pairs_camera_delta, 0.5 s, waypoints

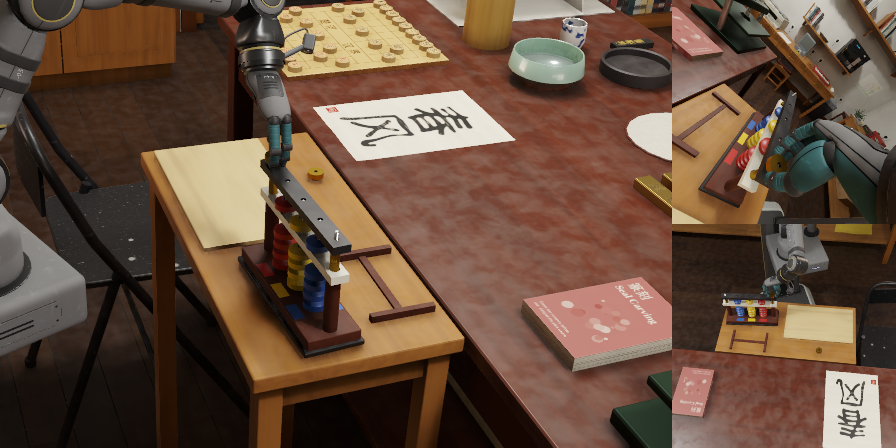R -86 -100 1582, -6 85 53, 23 53 -82, 22, tips 14 22 104, 21 56 105, 5 57 106. Base. Camera 944, 6 -85 -53

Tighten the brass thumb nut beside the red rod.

position x=+0 y=-2 z=-2 rotation rx=+4.2 ry=-51.7 rz=-31.8 grip=+11 thumb thumb_x=-1 thumb_y=-6 thumb_z=+0 index index_x=-1 index_y=+6 index_z=+0 middle middle_x=+0 middle_y=+5 middle_z=+0 | base forward=+0 left=+0 turn_left=+0.0
